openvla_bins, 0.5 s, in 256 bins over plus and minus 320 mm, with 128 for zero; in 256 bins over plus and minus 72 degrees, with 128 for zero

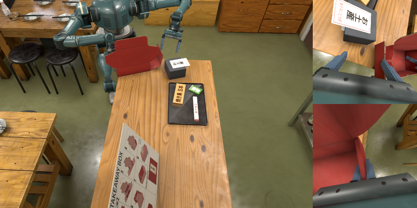R -266 -229 1582, 13 92 36, -96 21 -18, 9. L 86 -365 1601, -22 94 26, -94 -14 -30, 100. Base. Camera 1940, 0 -64 -77

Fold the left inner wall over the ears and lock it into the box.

128 128 128 128 128 128 14 96 140 122 121 120 155 232 128 128 128
